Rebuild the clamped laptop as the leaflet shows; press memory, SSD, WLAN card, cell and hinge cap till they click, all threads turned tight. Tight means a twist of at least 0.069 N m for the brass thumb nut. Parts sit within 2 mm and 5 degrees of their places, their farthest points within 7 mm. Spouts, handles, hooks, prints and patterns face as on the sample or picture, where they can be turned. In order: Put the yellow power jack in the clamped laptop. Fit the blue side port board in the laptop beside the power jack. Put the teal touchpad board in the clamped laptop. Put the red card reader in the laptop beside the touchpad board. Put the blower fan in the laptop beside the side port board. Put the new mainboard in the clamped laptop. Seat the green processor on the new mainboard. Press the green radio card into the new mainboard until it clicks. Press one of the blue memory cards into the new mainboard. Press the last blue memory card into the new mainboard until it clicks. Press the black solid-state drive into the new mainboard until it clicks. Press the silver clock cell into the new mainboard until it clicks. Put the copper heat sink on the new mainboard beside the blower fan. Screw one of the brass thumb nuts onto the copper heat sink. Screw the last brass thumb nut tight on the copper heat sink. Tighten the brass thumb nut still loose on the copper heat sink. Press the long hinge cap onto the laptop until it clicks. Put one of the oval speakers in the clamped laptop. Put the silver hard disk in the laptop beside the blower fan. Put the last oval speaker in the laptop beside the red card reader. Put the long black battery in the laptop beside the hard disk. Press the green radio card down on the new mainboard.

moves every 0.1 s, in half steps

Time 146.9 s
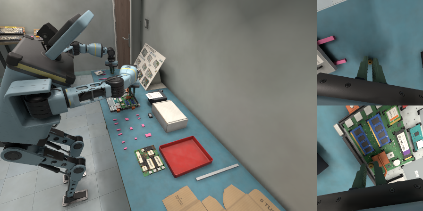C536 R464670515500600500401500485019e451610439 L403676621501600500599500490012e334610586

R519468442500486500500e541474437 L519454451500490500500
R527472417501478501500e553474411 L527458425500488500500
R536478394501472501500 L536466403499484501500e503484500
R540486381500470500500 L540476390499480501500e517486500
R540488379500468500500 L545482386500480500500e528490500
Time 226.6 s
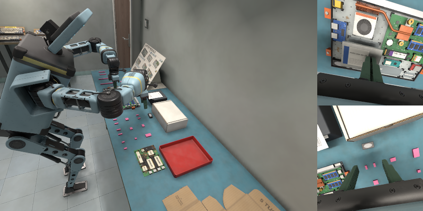C536 R491654461515599505533499406059e458601385 L430663522500600499541499409003e382599583

hold
R510504504
R523508509
R531512512
R532512513
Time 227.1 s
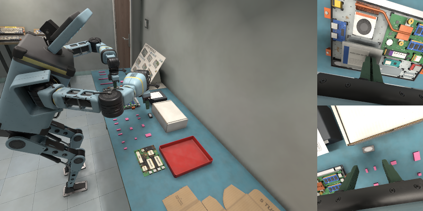C536 R495655463515599504533499406059e459602388 L430663522500600499541499409003e382599583

R531512512
R524512510
R514506506
hold
R500500500
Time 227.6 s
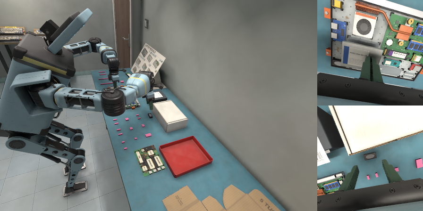C536 R500657465515599504533499406059e460603392 L430663522500600499541499409003e382599583

R500500500
R500502500
R500510500
R500522500503498500500
R501530501
R501534501
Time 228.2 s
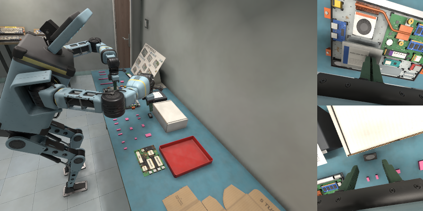C536 R500661465515599506534501406059e460606391 L430663522500600499541499409003e382599583

R501532501
R500528500
R500516500
Re500494500
hold
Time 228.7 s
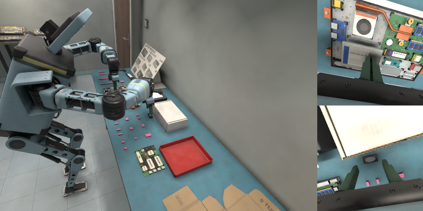C536 R501667465515599506534500406059e460608392 L430664522500600499541499409003e382599583

hold
R501512501 L500512500
R503528500 L500524500501500501500
R504542501 L500532500
R504544501 L499528499503500500500
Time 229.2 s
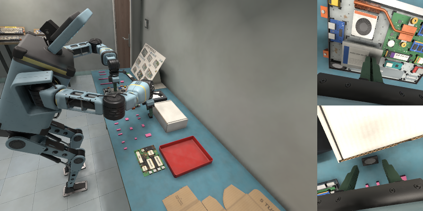C536 R501672465515599506534500406059e460610392 L430668522500600500541500409003e383601582

R503534500 L500518500503500500500
R503520500
hold
hold
R500500500500500500460
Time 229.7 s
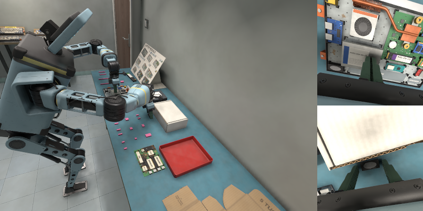C536 R502677465515599506534500406059e460612393 L430670522500600501541501409003e384602582

R500500500500500500460
R500500500500500500460
R500500500500500500490
R500500500500500500490
R500500500500500500490
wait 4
L500508503
L501514504
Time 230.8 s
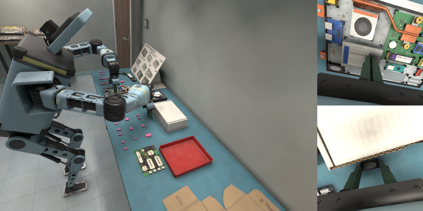C536 R502677465515599506534500406044e460612393 L430671522500600501541501409003e384602582

L503520506
L504522504
L503518503
L500510500
hold
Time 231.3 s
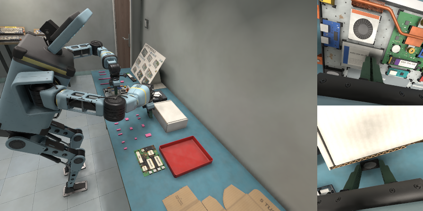C536 R502677465515599506534500406044e460612393 L431675523500600501541501409003e384605582

R500500500
hold
hold
L500502500
L500500500500500500511
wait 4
R500494500 L500496500
